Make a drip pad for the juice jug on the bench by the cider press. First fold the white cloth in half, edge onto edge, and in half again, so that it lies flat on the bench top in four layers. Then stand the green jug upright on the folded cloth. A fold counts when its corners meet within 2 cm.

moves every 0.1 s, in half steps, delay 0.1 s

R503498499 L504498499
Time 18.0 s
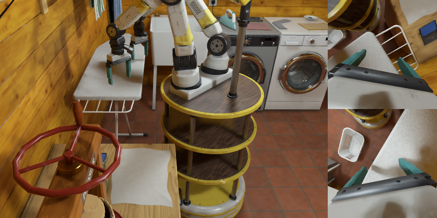C532 R461695724500600500430500428110e529575700 L443679603500600500430500429110e509558576

R505496483499496502500 L508498488500496500500
R507494458499486504500 L512500468499488502500
R508490425499476504500 L520502443499478502500
R509488396498468506500 L525504424499470502500
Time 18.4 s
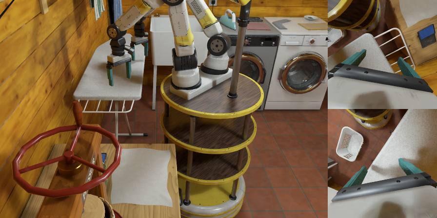C532 R462694718498600500435499424110e530573699 L445679599500600500435500424110e511558575

R510486378498464508500 L528506408499464502500
R513486370498460508500 L531508399499460502500
R514486366498458508500 L534508395499458502500e540506479
R513486364498458508500 L535506394499456502500e537506482
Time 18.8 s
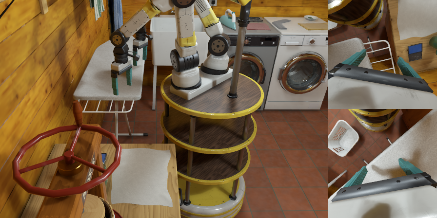C532 R464691687493600497464495407110e536566689 L451681575498600500462499407110e523560567

R513486364498460508500 L533506393498456501500e530504490
R512486366495460509500 L533508393498458501500
R514486366495458509500 L531510392497458503500
R515486364496458507500 L531510392497458503500
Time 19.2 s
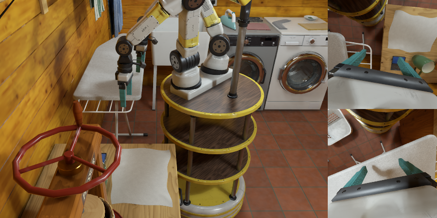C532 R466688658488599492495491401110e538563680 L458683551497600499494498400110e529561564

R513490364498460508500 L531512392498458501500
R515494364498460508493 L530516394499456502493
R516498367496458507500 L530518396499458502500
R515500371495458509484 L529518398498460501485
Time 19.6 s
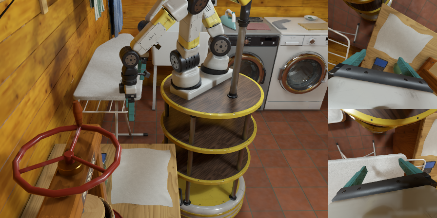C532 R469687628486598486526490404110e536563671 L464687528497600498527499404103e530565558

R514504373497460510500 L527522399498460501500
R514506373498460508481 L524524401497460503491
R514512373496460507500 L524526403497462503500
R514514374496460507491 L523528405498462501492
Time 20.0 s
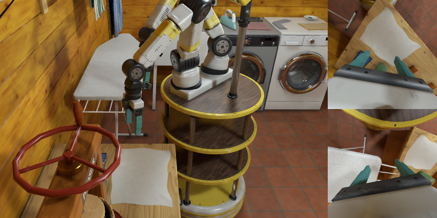C532 R471688603486597481552491415085e531565663 L469692508496600496551498414086e531570550

R516516373497460510500 L523532405498460501500
R515516375497460510491 L524532403498460501491
R517522378495458509500 L523534405499460504500
R514534381495456509500 L520540408499460504496
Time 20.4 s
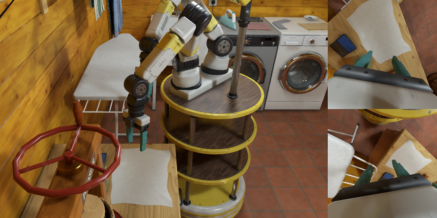C532 R474692575487596475576494435067e524571650 L473699487497600494575498434069e531579539

R513550391498460508500 L518548414498462501500e500566446
R510562405498468506500 L515554425498466501500e509574444
R507574423496476505500 L511562436498472501500e512580447
R504584439496480505497 L508568446498476501500e504580453
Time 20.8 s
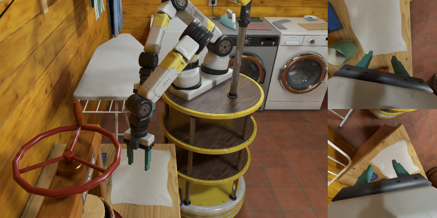C532 R476704552490595470591497459067e515584636 L477711469497600493590499457065e532594527

R503590449498480506500 L503572455498478501500e500578458
R504592453498482506500 L503572463498480501500e499578464
R504582461497484503500 L501564471499482502500
R501564471497488503500 L501550477499486502500
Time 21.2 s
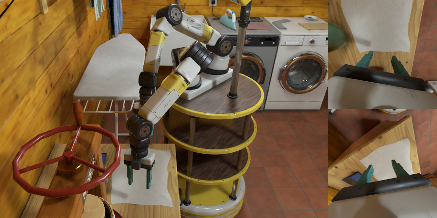C532 R477726539492594468597499474064e507603622 L477728459498600493596500474065e533614517

R501538484499492502500 L502528486498492501500
R502514494 L504510495
R500500500
hold
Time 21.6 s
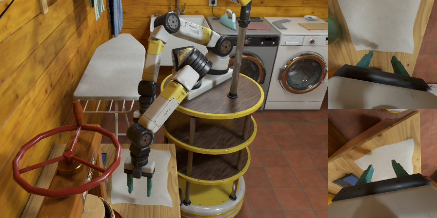C532 R477731537493594467597500477064e506607620 L477732457498600492597500477065e532617516

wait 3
R503498503 L501496502
hold
hold
R502502501 L502504501
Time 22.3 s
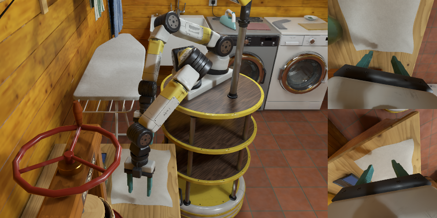C532 R477731537492594467597500477064e506607620 L477732457498600491597500477065e532617516

R503526505 L503528505
R503552509 L503552509
R503558511 L505556512500498500500
R501548509 L504548507
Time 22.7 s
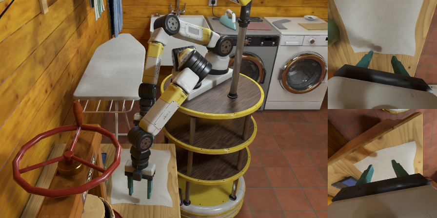C532 R477737538493594467597500477064e505610618 L478738458498600492597500477065e531620515

R503536505 L503536505
R501528502 L501526502
R502514501 L502512501
L502502501
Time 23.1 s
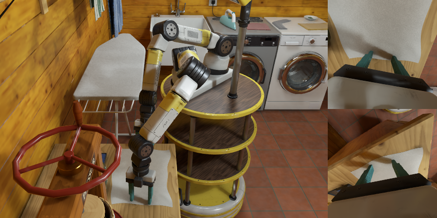C532 R477746539493594467597500477064e504616616 L478747459498600492597500478065e530625513

hold
hold
R501504502500500500494 L502502501500500500494
hold
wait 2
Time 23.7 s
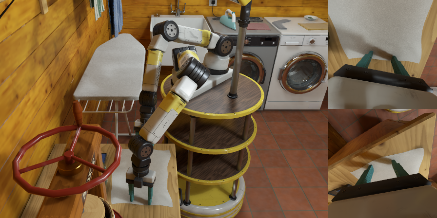C532 R477746539492594467597500477063e504616616 L478747459498600491597500478065e530625513

R504504501500500500494
L502502501500500500494
R503504503500500500494
L501502502500500500494
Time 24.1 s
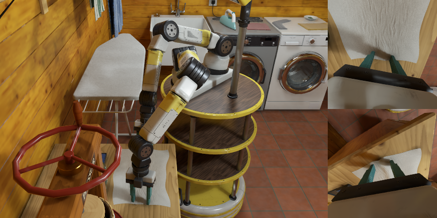C532 R477746539492594466597500477046e504616616 L478747459498600492597500478053e530626513

R501504502500500500494
L502502501500500500494
R503504503502500501494
L502502501500500500494
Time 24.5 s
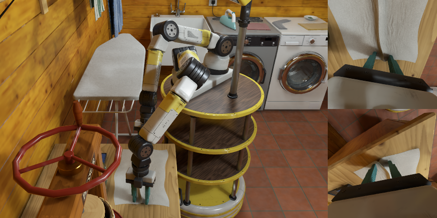C532 R477746539492594466597500477041e504616616 L478747459498600492597500478042e530626513

R503504503500500500494
L501502502500500500494
R501504502500498500494
L502502501500500500494
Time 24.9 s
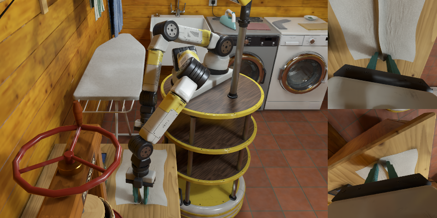C532 R477746539492594466597500477023e504616616 L478747459498600492597500478030e530626513

R501504502502500499494
L502502501500500500494
R503504503500500500494
L502502501499500502494
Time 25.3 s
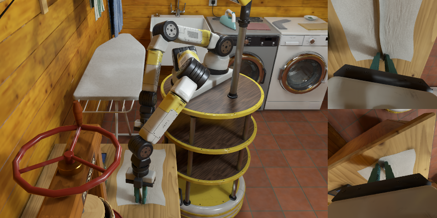C532 R477746539493594467597500478017e504616616 L478747459498600492597500478018e530626513

R503504503500500500496
L502502501500500500496
R501504502502500501497
L501502502498500499497
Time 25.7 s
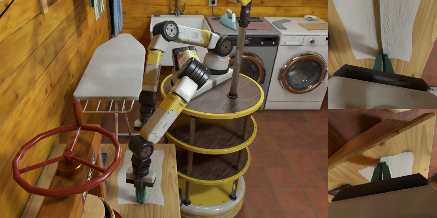C532 R477746539492594466597500478002e504616616 L478747459498600492597500478007e530626513

hold
L502502501
R506490506500498500500 L508488500500498500500
R515466511500494500500 L516464503500492500497e522482505
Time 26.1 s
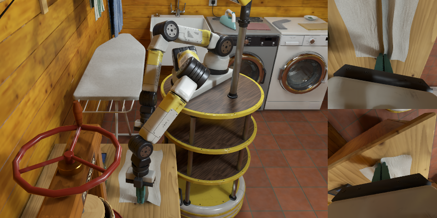C532 R477746539492594467598500478002e504615616 L478747459498600492598500478002e530625513

R525440514500488500500 L525436506499488502500e536466511
R535424517502484499500 L536420507499486502500e538448518
R544420520502486499500 L545418510500486500504
R554426521501488498500 L555424513500488500500
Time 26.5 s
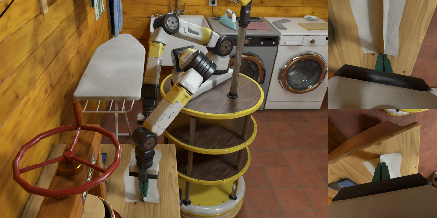C532 R482735541495594466599500486002e505607621 L483736460498600492599500485002e537617516

R564434522500492500500 L567432514500490500500
R572442524502494501500 L572440516500492500500
R568452523502494499500 L571448515498494499500
R556462521 L557458513498496499500
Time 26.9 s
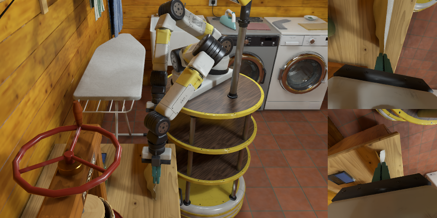C532 R497719546497594465600501493002e514589627 L498720465499600492600500493002e549601525

R537474516502498499500 L537472509
R519488508 L518486501
hold
hold
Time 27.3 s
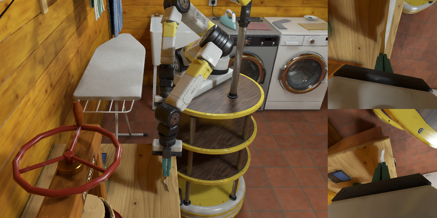C532 R503715548498594466600500494002e517585628 L504716467499600492600500494002e552598528

L501496498
R501500504
hold
hold
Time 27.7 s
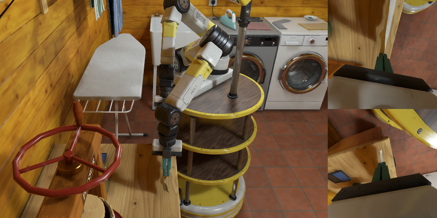C532 R503715548498594466600500494002e517585628 L504716467500600492600500494002e552598528

hold
hold
hold
hold
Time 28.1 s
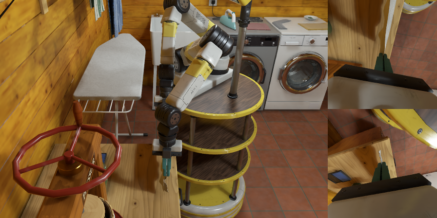C532 R503715548498594466600500494002e517585628 L504716467500600492600500494002e552598528

hold
hold
hold
R482514503 L482512497
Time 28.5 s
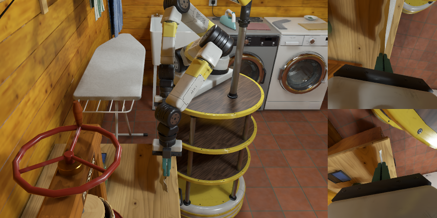C532 R503715548498594466600500494002e517585628 L504716467500600492600500494002e552598528

R461530503 L461528496
R453540502 L451538495499500498500
R453542504500500500500 L453540496499500496500
R455544505 L455542497498500493500
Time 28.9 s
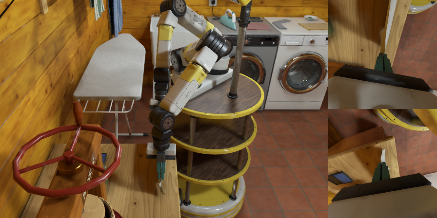C532 R496721547498594466600500495002e510594628 L496723466501600492600499494002e544604522

R455546503 L457542497496500493500e454542473
R457546504 L457542497499500491500e462552474
R457546504 L459542496499498491500e455550476
R459544504 L461540496497500491500e445544481
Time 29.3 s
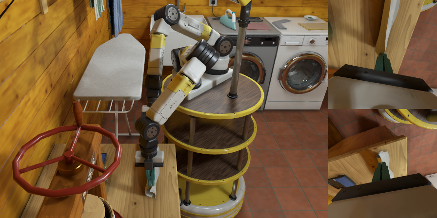C532 R486731547499594466600500495002e503604628 L486732466507600493600493495002e535614517

R461540505 L463536497497500491500e451546483
R463536503 L465532498499500491500e459552483
R466534502 L466530496499500491500e458548487
R468528503 L470526497498500493500
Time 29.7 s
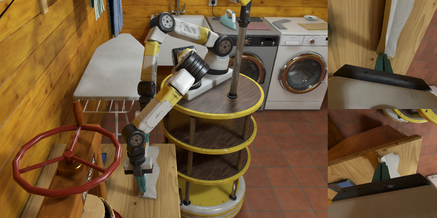C532 R478739547498594466600500495002e499611629 L479740466513599492599487495002e528621514

R472522504500500500538 L474522496497500495538
R484512504 L486510498
R494502505502500501540 L494500498498500499540
R499496504501500502540 L501494496498500501540
